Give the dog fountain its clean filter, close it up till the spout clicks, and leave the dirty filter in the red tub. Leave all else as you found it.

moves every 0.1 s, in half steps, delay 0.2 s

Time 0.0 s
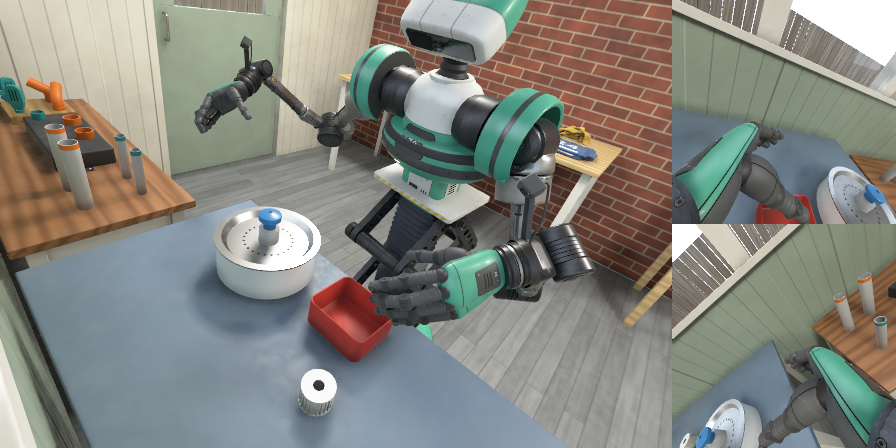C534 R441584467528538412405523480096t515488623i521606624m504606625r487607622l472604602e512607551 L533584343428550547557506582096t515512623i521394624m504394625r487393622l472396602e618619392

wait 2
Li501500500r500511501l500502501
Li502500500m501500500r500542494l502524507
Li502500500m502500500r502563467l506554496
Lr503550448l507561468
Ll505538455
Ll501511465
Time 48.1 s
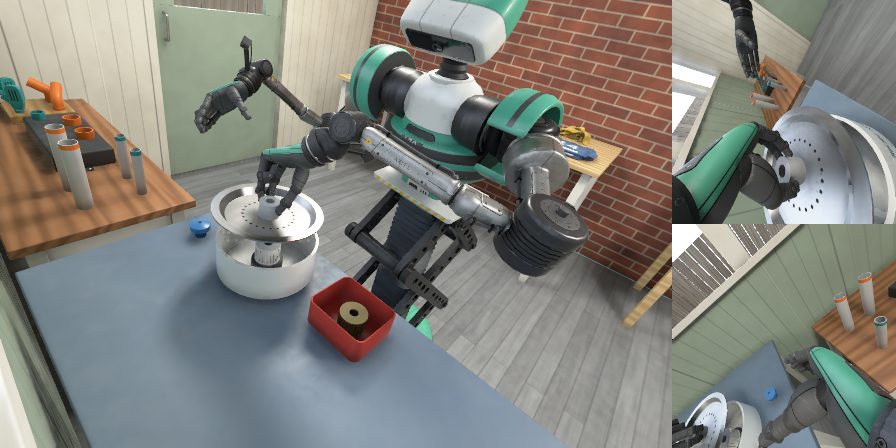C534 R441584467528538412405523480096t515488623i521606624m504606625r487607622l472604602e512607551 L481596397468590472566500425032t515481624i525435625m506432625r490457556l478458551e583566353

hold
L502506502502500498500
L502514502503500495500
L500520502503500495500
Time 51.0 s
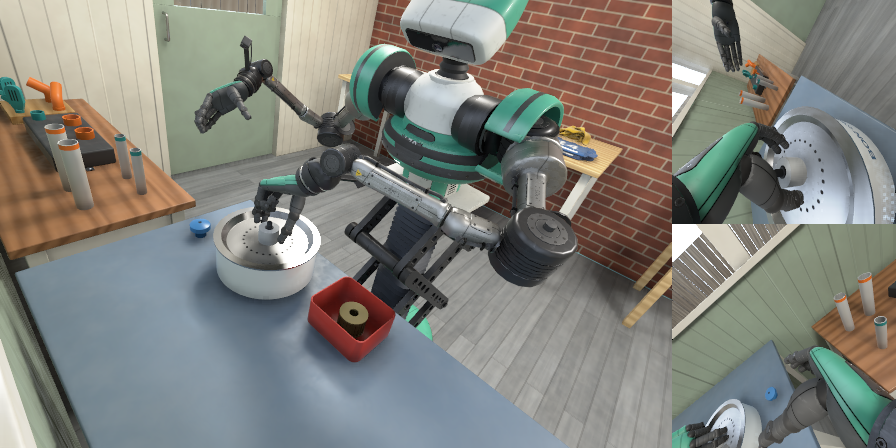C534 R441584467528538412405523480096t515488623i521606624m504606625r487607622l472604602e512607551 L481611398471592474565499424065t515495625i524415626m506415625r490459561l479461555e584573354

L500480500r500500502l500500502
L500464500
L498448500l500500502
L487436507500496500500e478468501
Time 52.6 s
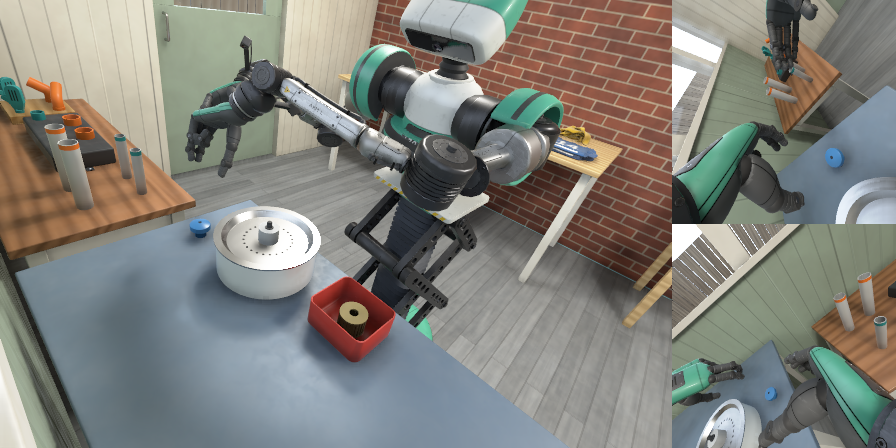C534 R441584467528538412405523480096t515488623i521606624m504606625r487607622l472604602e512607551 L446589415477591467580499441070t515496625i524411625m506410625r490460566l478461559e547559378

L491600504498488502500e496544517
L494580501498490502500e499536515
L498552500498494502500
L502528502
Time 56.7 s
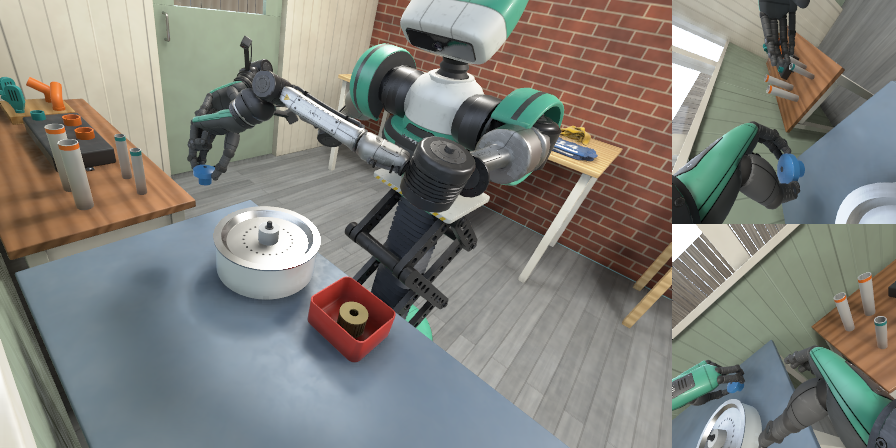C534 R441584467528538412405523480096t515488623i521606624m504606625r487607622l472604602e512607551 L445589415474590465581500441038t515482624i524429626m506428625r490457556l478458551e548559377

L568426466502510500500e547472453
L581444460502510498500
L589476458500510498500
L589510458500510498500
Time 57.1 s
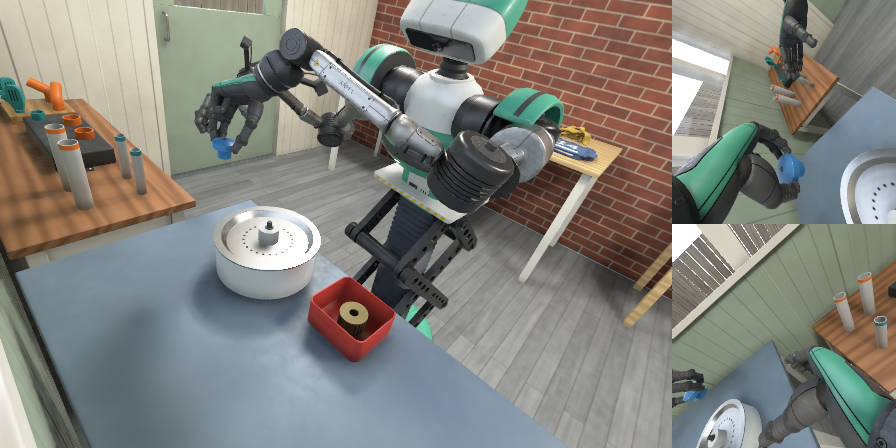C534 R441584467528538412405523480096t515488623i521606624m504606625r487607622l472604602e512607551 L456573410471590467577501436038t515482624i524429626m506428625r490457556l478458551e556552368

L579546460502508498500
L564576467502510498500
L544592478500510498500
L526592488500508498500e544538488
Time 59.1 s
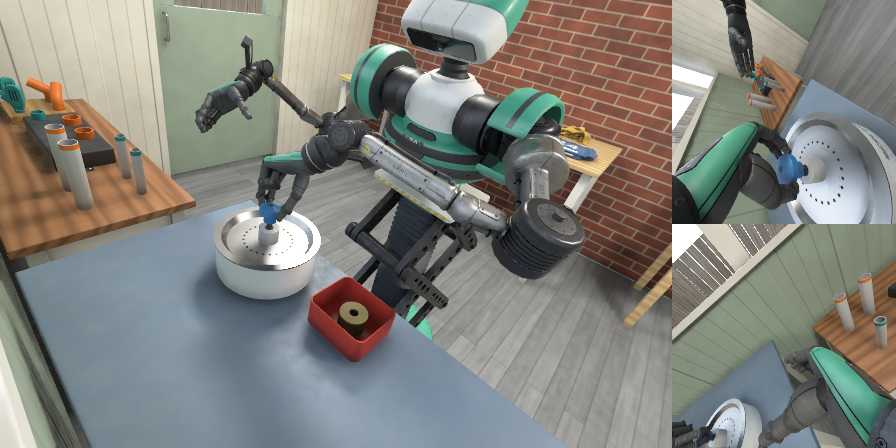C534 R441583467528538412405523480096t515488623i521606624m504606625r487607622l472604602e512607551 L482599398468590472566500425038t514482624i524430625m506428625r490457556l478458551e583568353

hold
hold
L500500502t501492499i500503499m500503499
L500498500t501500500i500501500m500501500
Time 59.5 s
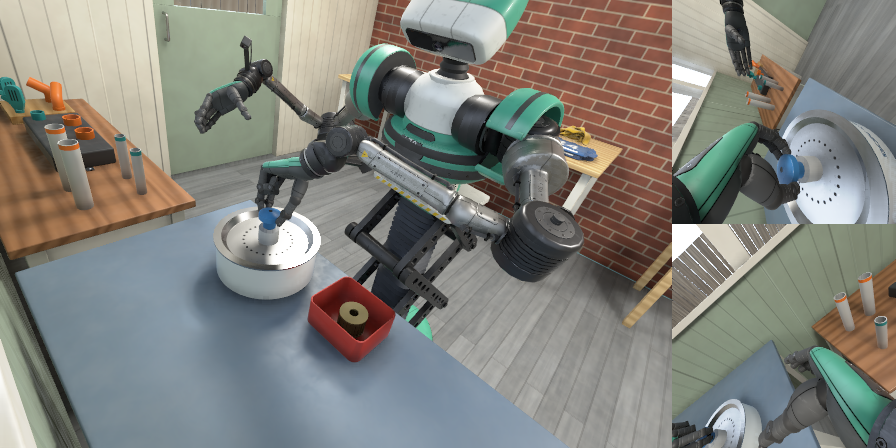C534 R441584467528538412405523480096t515488623i521606624m504606625r487607622l472604602e512607551 L481602398469591472566499425038t515483624i524430625m506429625r490457556l478458551e584569353

Lt500501500i500499500m500499500
Lt500501500i500498500m500498500
Lt500501500i500497500m500497500
Lt500502500i500497500m500497500
Lt500507500i500489500m500491500r500502504l500501503
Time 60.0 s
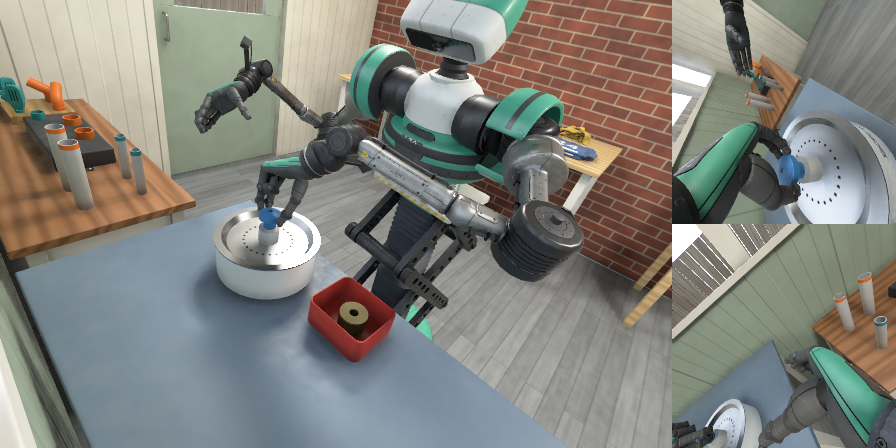C534 R441584467528538412405523480096t515488623i521606624m504606625r487607622l472604602e512607551 L481602398469591472566499425042t515485624i524429625m506427625r490457556l478458551e584569353

Lt500507500i500489500m500490500r500501503
Lt500504500r500502507l501502506
Lt501500500r500500504l500501503
L500496500t500499500r500500504l500500503
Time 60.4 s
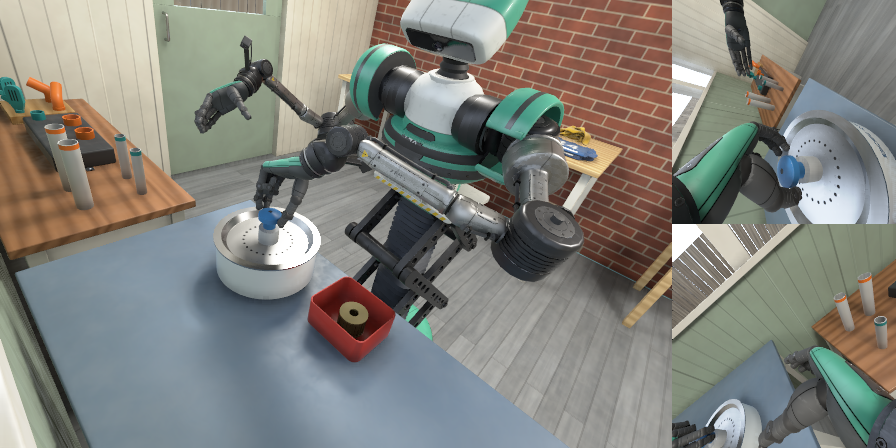C534 R441584467528538412405523480096t515488623i521606624m504606625r487607622l472604602e512607551 L481602398469591472566499425056t515491624i524419625m506419625r490458558l478459553e584569353

L500486500t500499500r500500502l500500502
L500474500r500500502
L505464495
L511460485i500499500r500501501l501500501
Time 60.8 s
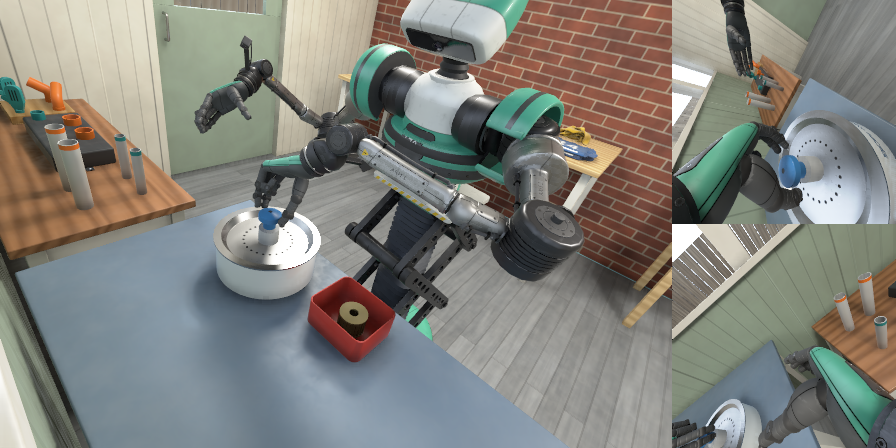C534 R441584467528538412405523480096t515488623i521606624m504606625r487607622l472604602e512607551 L481600398469591472566499425060t515491624i524416625m506416625r490459563l478460557e583569353

L520474469r500501501
L523492458
L519508467r500500501l500501501
L510516481r500500501
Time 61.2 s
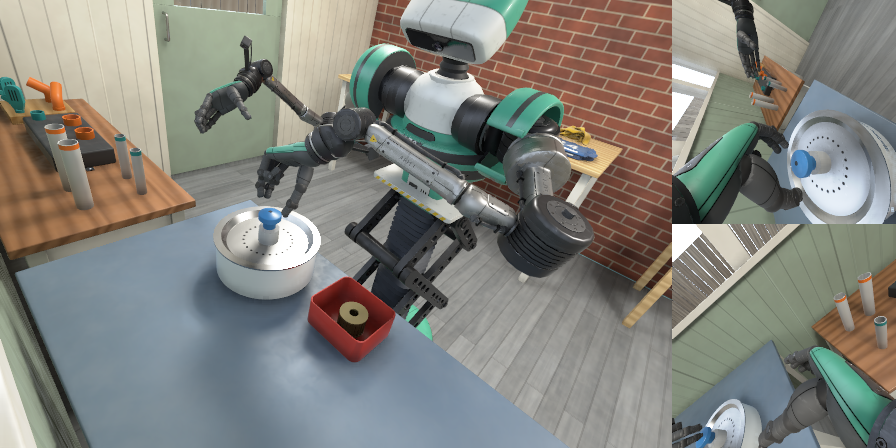C534 R441584467528538412405523480096t515488623i521606624m504606625r487607622l472604602e512607551 L484593394469591472566499425060t515491624i524416625m506416625r490459565l479460559e586566352

L503520493
L500520500
L500520500
L500528498
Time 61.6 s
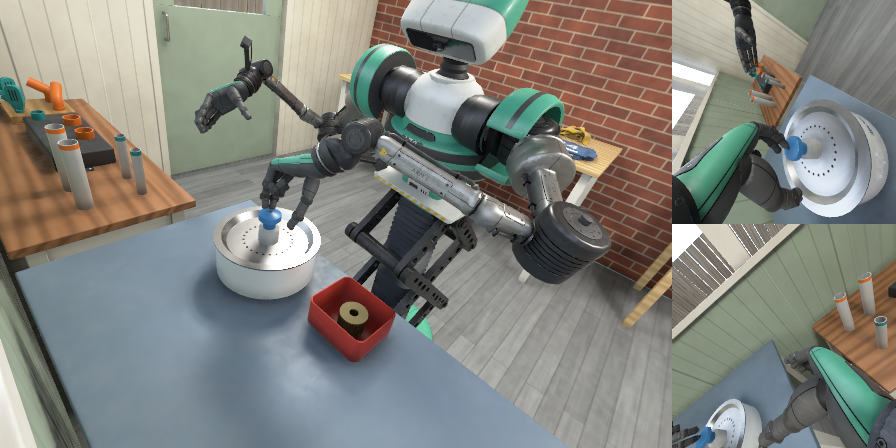C534 R441584467528538412405523480096t515488623i521606624m504606625r487607622l472604602e512607551 L486596389469591472566500425060t515491624i524416625m506416625r490460566l478461560e591567351

L499534496e502504500
L499536494i502499501
L499536494
Li503497502
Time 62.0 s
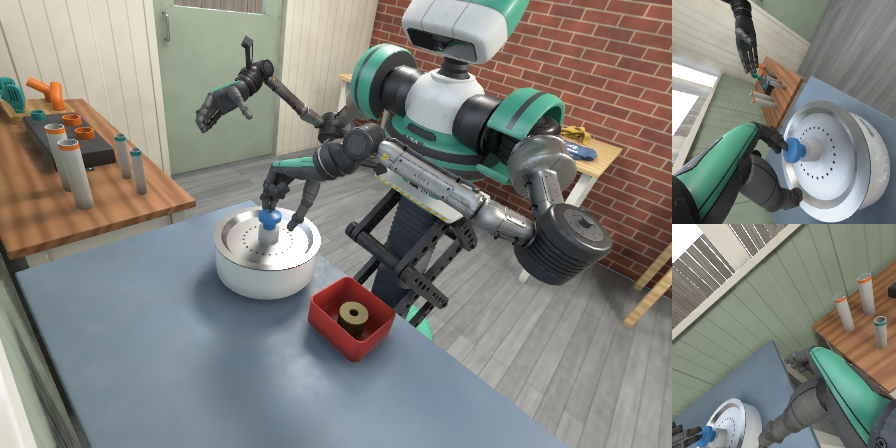C534 R441583467528538412405523480096t515488623i521606624m504606625r487607622l472604602e512607551 L486597390466590474565502424059t515491624i522417624m506416625r490460566l478461560e592568351

Li504496502
hold
L496534493i505495502
L497524495
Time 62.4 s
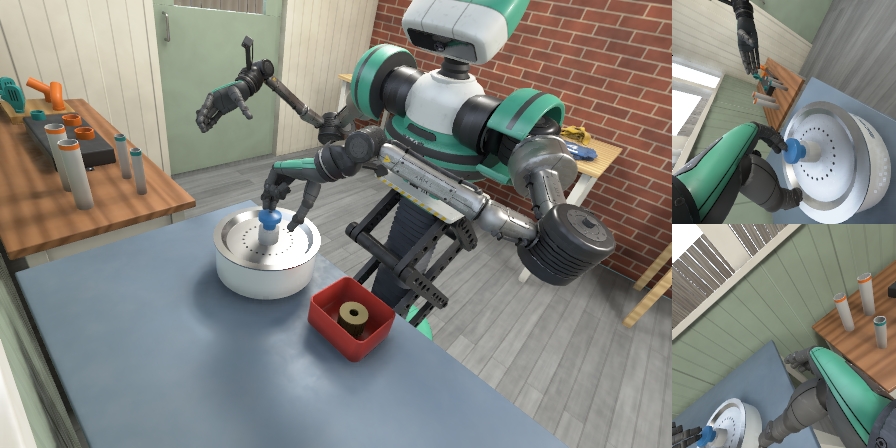C534 R441583467528538412405523480096t515488623i521606624m504606625r487607622l472604602e512607551 L487597390465590475565504424059t515491624i521418625m506416625r490460566l478461560e593568351

L497510495i506495502
L495484495i506495501
L498454498i505496500
L513426501i500500499
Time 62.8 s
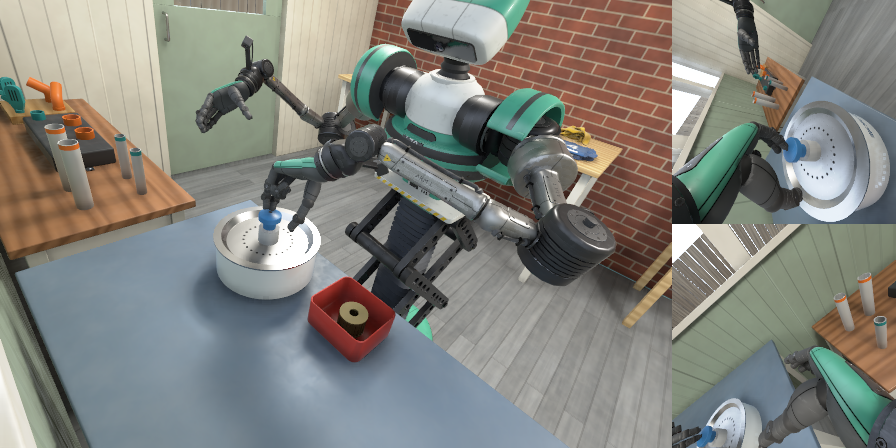C534 R441583467528538412405523480096t515488623i521606624m504606625r487607622l472604602e512607551 L487597389466591474565503424060t515491624i523416626m506416625r490460566l478461560e592568351

L531418501i497503499
L557432500
L578448499
L588458499e574474492
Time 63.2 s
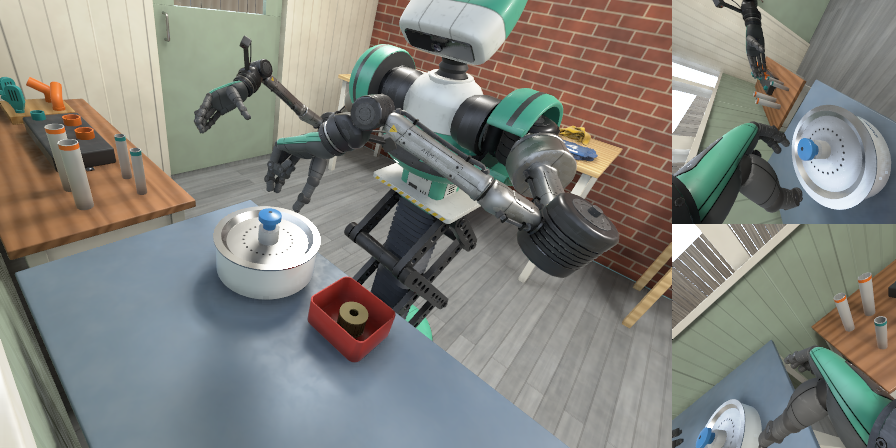C534 R441583467528538412405523480096t515488623i521606624m504606625r487607622l472604602e512607551 L489583389468591472566500425061t515491624i526414626m506416625r490460566l478461560e591562350

L588460499
L582464500
L572470501
L549478499
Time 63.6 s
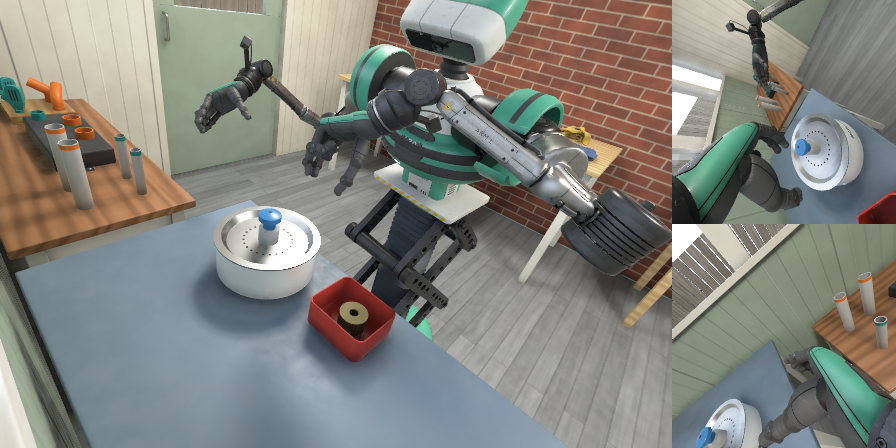C534 R441584467528538412405523480096t515488623i521606624m504606625r487607622l472604602e512608551 L507573389468591472566500425060t515491624i524415626m506416625r490460566l478461560e606557348

L529488500
L512496499
hold
L500500500
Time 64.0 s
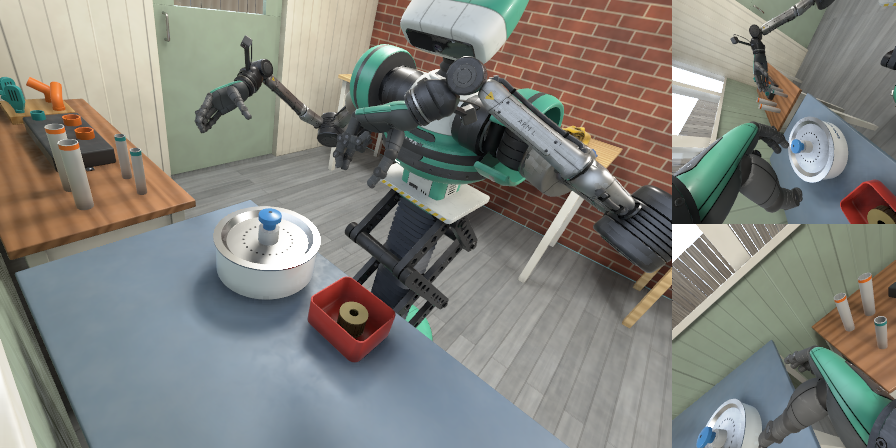C534 R441583467528538412405523480096t515488623i521606624m504606625r487607622l472604602e512608551 L519568389468591472566500425060t515491624i524415626m506416625r490460566l478461560e617555349

hold
hold
hold
hold
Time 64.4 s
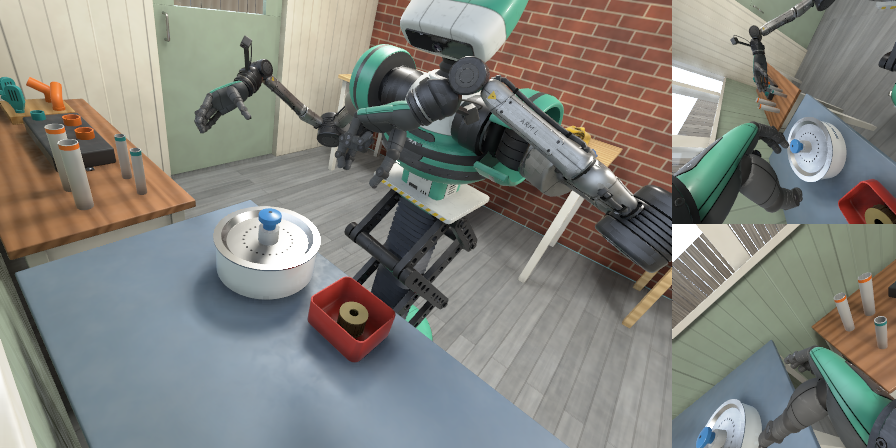C534 R441583467528538412405523480096t515488623i521606624m504606625r487607622l472604602e512608551 L519568389469591472566500425060t515491624i524415626m506416625r490460566l478461560e617555349

hold
hold
hold
hold
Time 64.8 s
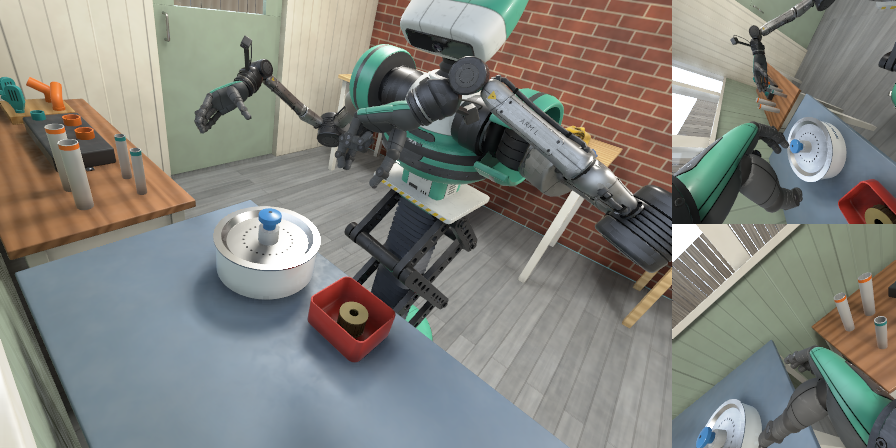C534 R441583467528538412405523480096t515488623i521606624m504606625r487607622l472604602e512608551 L519568389469591472566500425060t515491624i524415626m506416625r490460566l478461560e617555349

done
